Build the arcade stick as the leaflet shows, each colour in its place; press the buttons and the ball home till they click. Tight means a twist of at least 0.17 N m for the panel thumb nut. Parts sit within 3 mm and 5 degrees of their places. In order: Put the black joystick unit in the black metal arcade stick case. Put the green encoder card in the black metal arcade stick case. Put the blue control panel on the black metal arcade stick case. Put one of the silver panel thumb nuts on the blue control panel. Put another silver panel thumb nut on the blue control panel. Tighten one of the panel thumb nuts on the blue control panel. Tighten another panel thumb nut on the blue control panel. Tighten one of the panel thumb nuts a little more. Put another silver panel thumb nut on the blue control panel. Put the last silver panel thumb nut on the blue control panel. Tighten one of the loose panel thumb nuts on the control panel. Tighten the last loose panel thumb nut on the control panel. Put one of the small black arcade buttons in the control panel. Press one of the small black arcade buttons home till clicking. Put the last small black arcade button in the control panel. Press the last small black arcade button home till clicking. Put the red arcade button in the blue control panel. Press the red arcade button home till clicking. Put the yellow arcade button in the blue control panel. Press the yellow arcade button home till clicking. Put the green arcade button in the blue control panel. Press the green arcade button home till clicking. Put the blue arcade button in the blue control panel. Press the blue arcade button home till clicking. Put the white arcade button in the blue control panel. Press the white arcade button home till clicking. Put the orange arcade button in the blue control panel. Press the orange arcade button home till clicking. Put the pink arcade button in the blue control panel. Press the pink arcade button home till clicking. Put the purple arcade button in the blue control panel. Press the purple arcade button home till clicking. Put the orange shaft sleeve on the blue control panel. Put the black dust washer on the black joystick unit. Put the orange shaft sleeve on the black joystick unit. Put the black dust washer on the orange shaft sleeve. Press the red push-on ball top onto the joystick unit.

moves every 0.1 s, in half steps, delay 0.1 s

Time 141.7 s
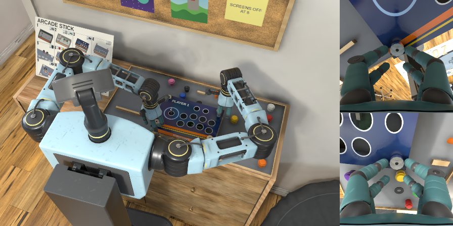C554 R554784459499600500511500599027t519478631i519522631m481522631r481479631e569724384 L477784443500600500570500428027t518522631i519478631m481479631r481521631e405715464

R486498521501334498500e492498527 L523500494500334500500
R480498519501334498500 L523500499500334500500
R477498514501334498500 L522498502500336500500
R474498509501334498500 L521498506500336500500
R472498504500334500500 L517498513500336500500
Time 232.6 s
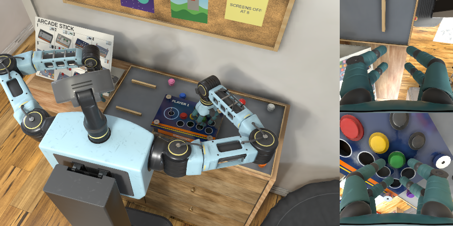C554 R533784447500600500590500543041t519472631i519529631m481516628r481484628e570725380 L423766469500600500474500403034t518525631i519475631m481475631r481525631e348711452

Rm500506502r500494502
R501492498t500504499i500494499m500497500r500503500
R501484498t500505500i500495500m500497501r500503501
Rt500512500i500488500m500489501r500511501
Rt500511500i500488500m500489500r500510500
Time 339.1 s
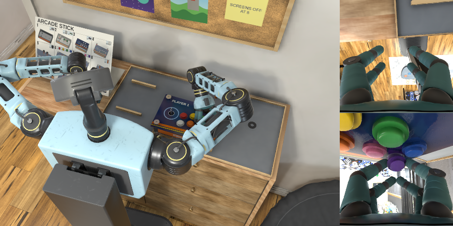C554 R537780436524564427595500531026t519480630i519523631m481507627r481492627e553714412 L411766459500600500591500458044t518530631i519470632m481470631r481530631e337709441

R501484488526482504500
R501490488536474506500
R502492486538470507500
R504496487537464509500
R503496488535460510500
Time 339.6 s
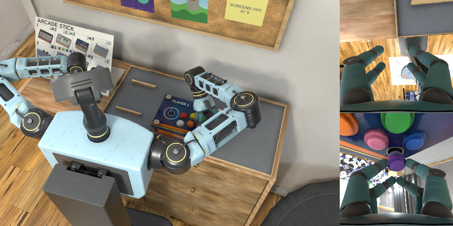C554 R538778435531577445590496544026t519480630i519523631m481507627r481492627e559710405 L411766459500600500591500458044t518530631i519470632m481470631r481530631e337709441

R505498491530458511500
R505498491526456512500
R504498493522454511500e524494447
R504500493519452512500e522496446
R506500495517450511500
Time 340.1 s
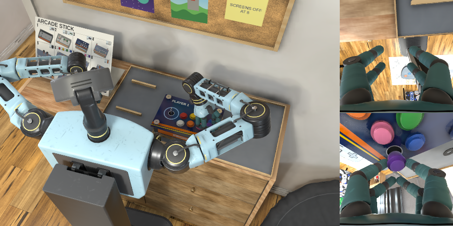C554 R539778434537588470574491566026t519480630i519523631m481507627r481492627e565709394 L411766459500600500591500458044t518530631i519470632m481470631r481530631e337709441

R506500495516450511500
R505500497516448511500
R505500497514448510500
R505500497511448512500
R505500497509448511500
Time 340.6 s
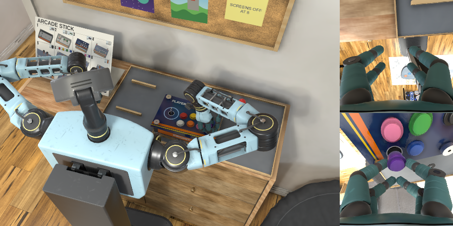C554 R540778434537593492549488586026t519480630i519523631m481507627r481492627e568710383 L411766459500600500591500458044t518530631i519470632m481470631r481530631e337709441

R504500499507448510500
R504502501507448510500
R504502501505448510500
R503502503505446510500
R503502503504446507500
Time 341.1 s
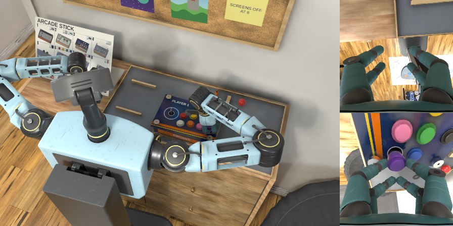C554 R541779435529595508517486598026t519480630i519523631m481507627r481492627e571714371 L411766459500600500591500458044t518530631i519470632m481470631r481530631e337709441

R501502502504446507500
R501502502505446506500
R501500504503446505500
R501500504503446505500
R499500504501446504500
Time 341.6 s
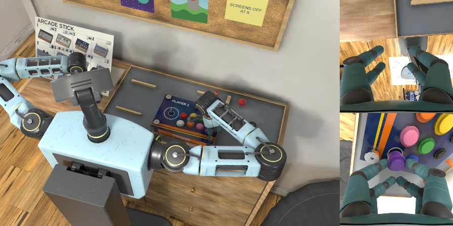C554 R541779436520596519482484597026t519480630i519523631m481507627r481492627e571718362 L411766459500600500591500458044t518530631i519470632m481470631r481530631e337709441

R499502504501446502500
R499502504501446502500
R498502506500446500500
R499502504500448500500
R499500504500456500500
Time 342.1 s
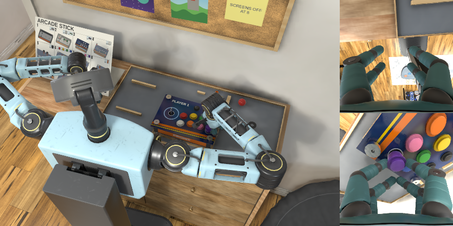C554 R541780438510596525450483585026t519480630i519523631m481507627r481492627e570720356 L411766459500600500591500458044t518530631i519470632m481470631r481530631e337709441

R497500503500466500500
hold
R498500499
hold
hold
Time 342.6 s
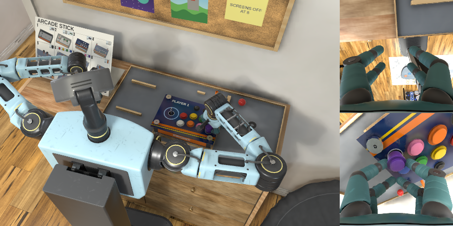C554 R541780438505596526435484574026t519480630i519523631m481507627r481492627e570721355 L411766459500600500591500458044t518530631i519470632m481470631r481530631e337709441

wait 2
R500500500
R499504502
R499508502
R498512501
R498514499
R499514498
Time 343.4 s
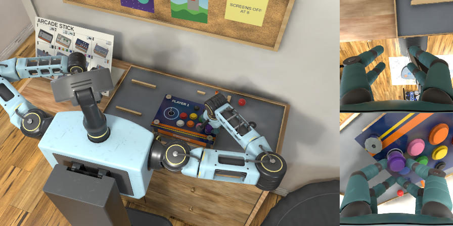C554 R541781439505596526435484574026t519480630i519523631m481507627r481492627e570721355 L411766459500600500591500458044t518530631i519470632m481470631r481530631e337709441

R499510498
R499506498
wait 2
R499498498
Rt500508498
hold
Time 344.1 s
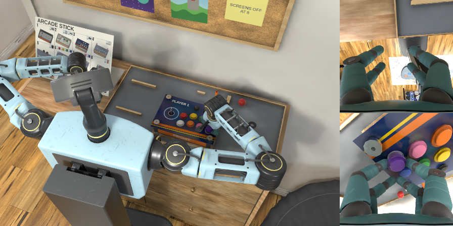C554 R541783439505596526435484574026t518480630i519523631m481507627r481492627e570721356 L411766459500600500591500458044t518530631i519470632m481470631r481530631e337709441

hold
hold
R501500498
hold
R500502500
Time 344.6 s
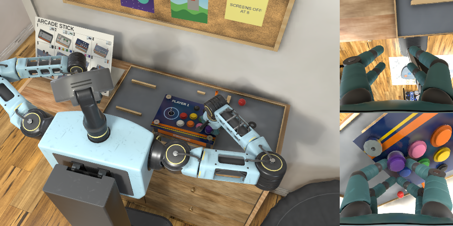C554 R541783439505596526435484574026t518480630i519523631m481507627r481492627e570721356 L411766459500600500591500458044t518530631i519470632m481470631r481530631e337709441

Rt500505499i500491498
Rt500501500i500499500
Rt500498500i500502500m500502500r500498500
Rt500496500i500503499m500504500r500496500
Rt500491500i500506499m500513502r500487502
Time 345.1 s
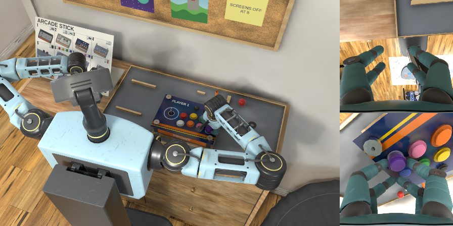C554 R541783439505596526435484574030t519480630i519526631m481508627r481491627e570721356 L411766459500600500591500458044t518530631i519470632m481470631r481530631e337709441

Rt500489501i500507500m500516503r500485503
Rt500489501i500503500m500514503r500486503
Rt500490501i500499500m500510502r500491502
Rt500491501m500506502r500495501
Rt500492501r500497501
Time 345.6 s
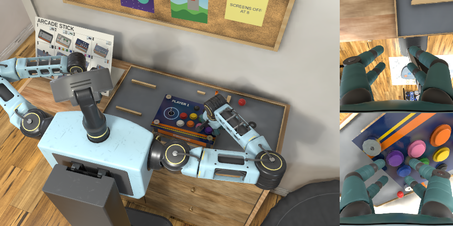C554 R541783439505596526435484574042t519472630i519530631m481525630r481475630e570720356 L411766459500600500591500458044t518530631i519470632m481470631r481530631e337709441

Rt500493502m500502501
hold
Rm500501500r500499500
R501506496502498501500
hold
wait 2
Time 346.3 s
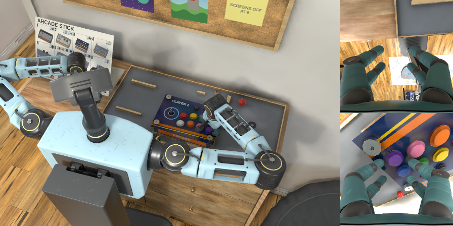C554 R540782439505596526435484574042t518470631i519529631m481528631r481472631e570720356 L411766459500600500591500458044t518530631i519470632m481470631r481530631e337709441

R501498496499508498500t500499501i500498500m500497500r500502500
R501492496495516494500t500504500i500492499m500492499r500508499
R501486496492526491500t500508498i500487497m500487497r500513497
R499484496491532489500t500508498i500489498r500511498
R497486495487538488500t500510498i500488497m500488497r500512497
R497490495487538488500t500502501i500500502m500500502r500500502
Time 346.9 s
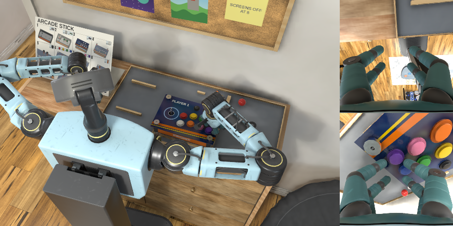C554 R541781439511597522442488581025t518477630i519519629m481518629r481482629e571719360 L411766459500600500591500458044t518530631i519470632m481470631r481530631e337709441

R499496496487536488500t500502502i500500503m500501503r500499503
R499502496488530490500t500501502
R499502496494522492500t500503501i500500501r500500501
R499502498t500503499i500496499m500496499r500504499
R499500498t500502500i500499500m500499500r500500499
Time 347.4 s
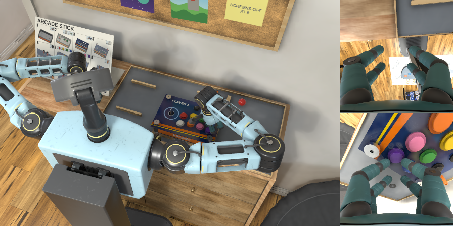C554 R541781438522597510461499592018t518482631i519516631m481516631r481484631e571716369 L411766459500600500591500458044t518530631i519470632m481470631r481530631e337709441

Rt500505500i500496500m500496500r500504500
hold
Rt500501500m500498500r500501500
Rt500504498i500492497m500492497r500507497
Rt500502499i500497499m500497499r500503499
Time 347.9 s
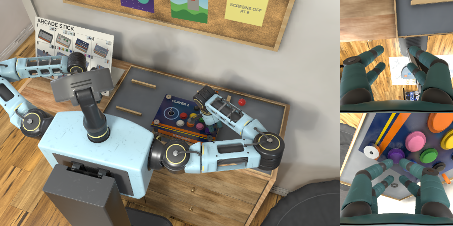C554 R541781438523597510464499593009t518487631i519512631m481512631r481487631e571716370 L411766459500600500591500458044t518530631i519470632m481470631r481530631e337709441

R499502498t500505499i500494498m500493498r500507498
R499508498t500502501i500498501m500498501r500501501
R499512498t500502501r500501502
R501514498t500503501i500499502m500498502r500501502
R501516498t500504501i500498501m500497501r500503501
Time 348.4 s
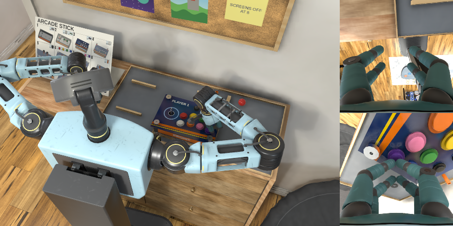C554 R541781438523597510463499593000t518491631i519507630m481507630r481492630e571716370 L411766459500600500591500458044t518530631i519470632m481470631r481530631e337709441

Rr500504500
Rt501503499i500496499m500495498r500505498
R500516500498500499500t501507497i500490496m500489495r500511495
Rt501510495i500484493m500484492r500516492
R500516500t501511495m500484492r500516492
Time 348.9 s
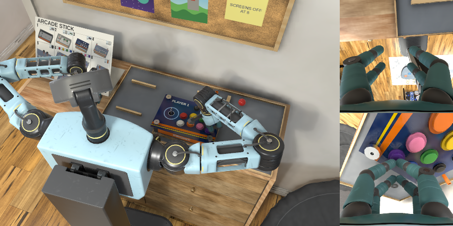C554 R541781438522597510463499593000t518492631i519506631m481506632r481493631e571716370 L411766459500600500591500458044t518530631i519470632m481470631r481530631e337709441

hold
R500512500t501510496
R500498500t501507497i500492496m500490494r500511494
R503482505502504501500t501500499i500501499m500500498r500501498
R509464528501514502500t501486501i500517501m500516500r500485500
R515448555502528507500t500485501i500517501m500516500r500484500
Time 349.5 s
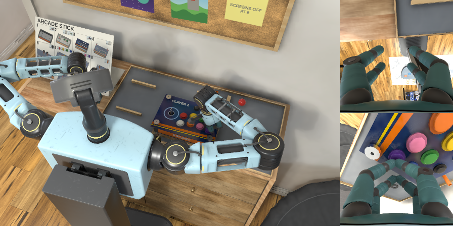C554 R541781438522597508463500593000t518493630i519505630m481506631r481494631e571716370 L411766459500600500591500458044t518530631i519470632m481470631r481530631e337709441

R521456585503542511500e487464573
R526472610502554515500
R532488626504562516500
R536496634503566518500
R537500636505568518500
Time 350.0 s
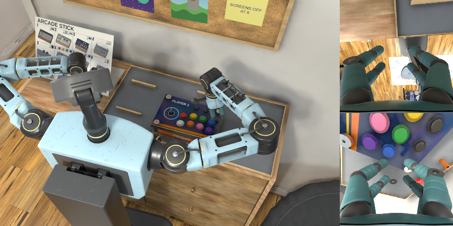C554 R545774453517599503489498599027t518478631i519521631m481521631r481478631e569711383 L411766459500600500591500458044t518530631i519470632m481470631r481530631e337709441

R535500635505568518500
R535500635506568516500
R534506631506566516500e431512613
R529530615504558514500
R523554590505546510500
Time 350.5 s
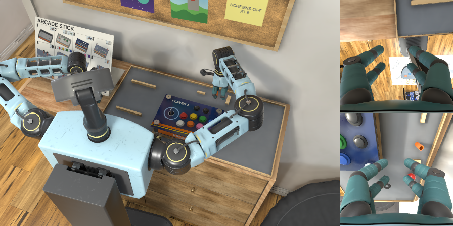C554 R552775480505600499534499594028t518478631i519522631m481522631r481478631e559711404 L411766459500600500591500458044t518530631i519470632m481470631r481530631e337709441

R517566557505530506500
R510562530
R505544510
hold
hold
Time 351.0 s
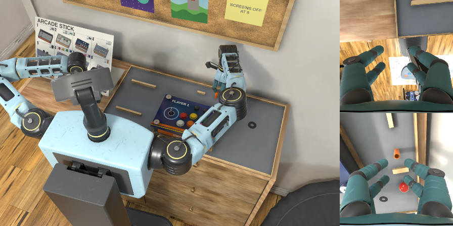C554 R555785492500600499553501585028t518478631i519522631m481522631r481478631e550717416 L411766459500600500591500458044t518530631i519470632m481470631r481530631e336709441

hold
hold
hold
R499508496
R499518496
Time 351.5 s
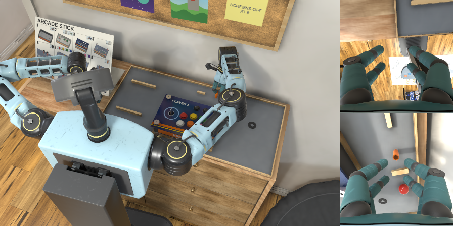C554 R555786492500600500553500585028t518478631i519522631m481522631r481478631e550718416 L411766459500600500591500458044t518530631i519470632m481470631r481530631e337709441

R499532498
R499540498
R499538498
R499532498
R499518498
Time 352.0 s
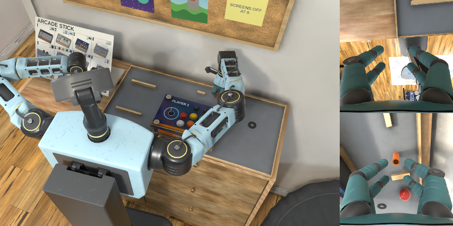C554 R555792492500600500553500585028t518478631i519522631m481522631r481478631e550721416 L411766459500600500591500458044t518530631i519470632m481470631r481530631e337709441

hold
hold
Rt500506500i500495500m500495500r500505500
hold
Rt500506500i500495500m500495500
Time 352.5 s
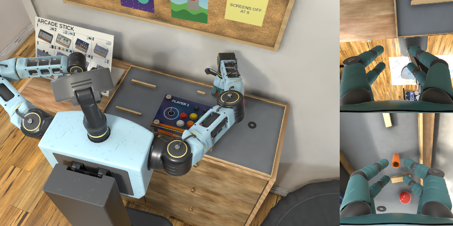C554 R555794492500600500553500585023t518481632i519520631m481520631r481480631e549722417 L411766459500600500591500458044t518530631i519470632m481470631r481530631e337709441

Rt500506500i500495500m500495500r500505500
Rt500506500i500495500m500495500r500505500
Rt500506500i500495500m500495500
Ri500497500m500495500r500505500
Rt500501499i500500499m500495500r500505500
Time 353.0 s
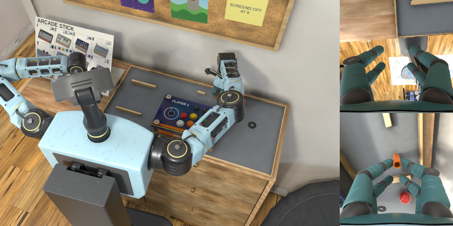C554 R555794492500600500553500585010t518488632i519515632m481513631r481486631e549722417 L411766459500600500591500458044t518530631i519470632m481470631r481530631e337709441

Rm500495500r500505500
Ri500499499m500495500r500505500
Rm500495500r500505500
Ri500499500m500498500r500503500
Rt500504499i500494498m500495498r500505498
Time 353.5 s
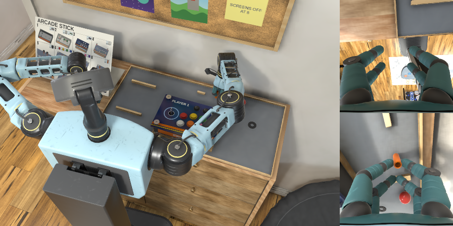C554 R555794492500600500553500585011t518488631i519516631m481507631r481493631e549722417 L411766459500600500591500458044t518530631i519470632m481470631r481530631e337709441

Rt500508497i500488496m500490495r500510495
Rt500510496i500485494m500486493r500513493
Rm500487493
Rt500510496i500485494m500487493r500513493
hold
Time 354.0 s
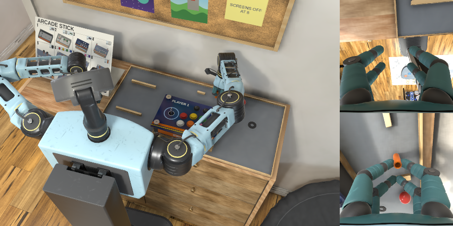C554 R555794492500600500553500585008t518490631i519514631m481505631r481494630e549722417 L411766459500600500591500458044t518530631i519470632m481470631r481530631e337709441

hold
R499480498
R495460494499498502500
R481434486499488502500e512464487
R460420474500474500500
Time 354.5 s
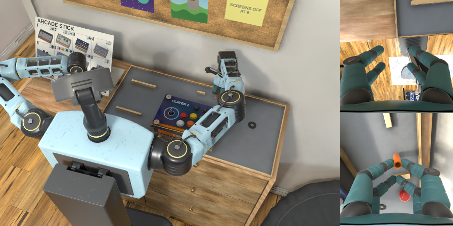C554 R554791492500600500552500585008t518490631i519514631m481505630r481494630e550721416 L411766459500600500591500458044t518530631i519470632m481470631r481530631e337709441

R429418458500454500500
R402426444500436500500
R386436435498424501500
R379440431498418501500
R375442430498416501500e513470477
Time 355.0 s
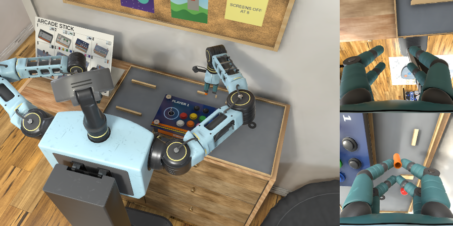C554 R540777484500600501521499598008t518490631i519514631m481505630r481494630e556713409 L411766459500600500591500458044t518530631i519470632m481470631r481530631e337709441

R375444430498414501500e507470483
R373444427498414501500e500470492
R373444427498414501500e494470500
R375446428498416499500
R380454431498420499500
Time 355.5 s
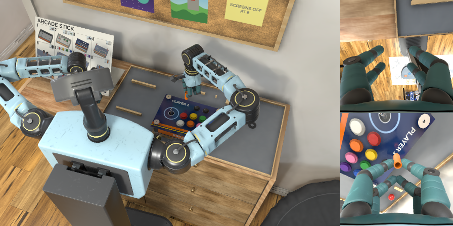C554 R516766471500600501466499594008t518490631i519514631m481505630r481494630e557707406 L411766459500600500591500458044t518530631i519470632m481470631r481530631e337709441

R406482445498436501500
R438510463498456501500
R467520478
hold
hold
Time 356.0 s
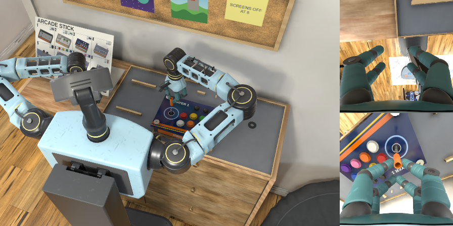C554 R501765463500600500436500577008t518490631i519514631m481505630r481494630e555705408 L411766459500600500591500458044t518530631i519470632m481470631r481530631e337709441

R499502496
hold
hold
R501500498497500503500
R501502498494500507500
R501502496490500514500
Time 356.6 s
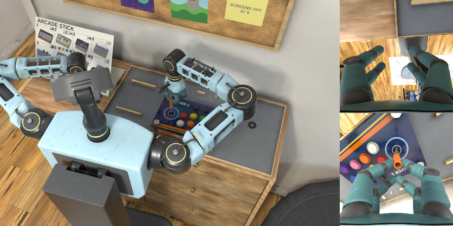C554 R501765463500600500435500576008t518490631i519514631m481505630r481494630e555705408 L411766459500600500591500458044t518530631i519470632m481470631r481530631e337709441

R502504494484500518500
R504504495484500518500
R504502495487500515500
R503500497493500510500
hold
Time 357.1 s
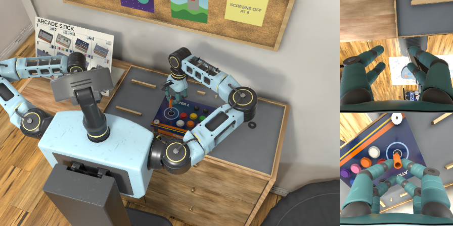C554 R501766462490599491435500576008t518490631i519514631m481505630r481494630e556708408 L411766459500600500591500458044t518530631i519470632m481470631r481530631e337709441

hold
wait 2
R501500498
R502504501
R502512499
R501522498
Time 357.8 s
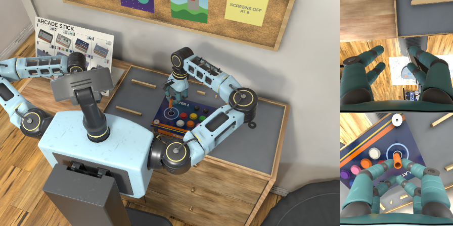C554 R501766462487599489435500576008t518490631i519514631m481505630r481494630e556709408 L411766459500600500591500458044t518530631i519470632m481470631r481530631e337709441

R499526498500494500500
R498526499500488500500
R498522501500474500500e490504514
R495516503500462500500
R494512505500454500500
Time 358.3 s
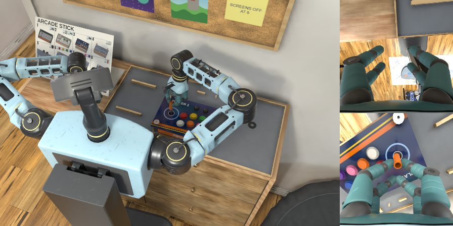C554 R501770462488599488431500573008t518490631i519514631m481505630r481494630e556710409 L411766459500600500591500458044t518530631i519470632m481470631r481530631e337709441

R494512505500450500500
R494510505502448501500
R493506504502448501500m500486493
R491506502502454499500
R494506498501464498500t500500503i500500503m500499501r500502501
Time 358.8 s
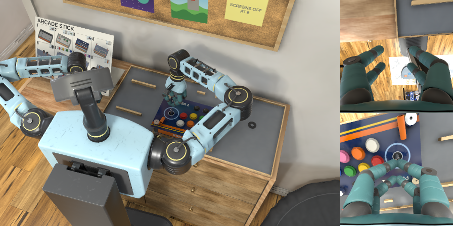C554 R500773464492599485412500547000t518495629i519507629m481505630r481494630e553711412 L411766460500600500591500458044t518530631i519470632m481470631r481530631e337709441

hold
R499502498500490500500
Rt500501500i500497500m500497499r500502499
Rt500505498i500494498m500493497r500507497
Rt500506497i500491496m500490495r500510495
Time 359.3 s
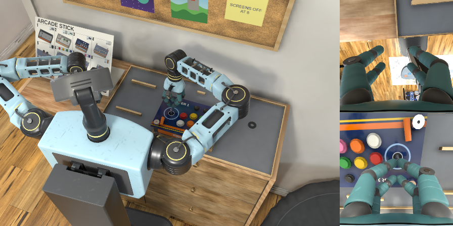C554 R499773464494599484406500533000t518494632i519508632m481507632r481493632e552712414 L411766459500600500591500458044t518530631i519470632m481470631r481530631e337709441

Rt500504498i500495497m500493497r500507497
Rt500502499i500497498m500495498r500505498
Rt500496500i500502499m500502499r500498499
Rt500487500i500510500m500511500r500489500
Rt500484500i500513500m500515499r500485499
Ri500511500m500512500r500488500
Ri500506500
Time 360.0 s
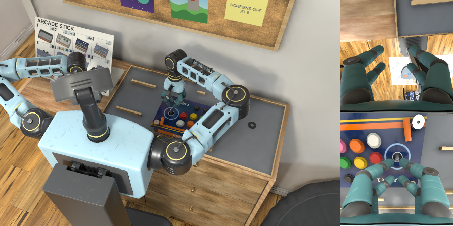C554 R499773464494599484406500533014t518485631i519515631m481514632r481486631e552712414 L411766459500600500591500458044t518530631i519470632m481470631r481530631e337709441

hold
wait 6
Rt500498501i500502501m500503501r500497501
Rt500487503i500513503m500513503r500487503
Rt500472503i500529503m500529503r500471503
Rt500462500i500539500m500539500r500461500
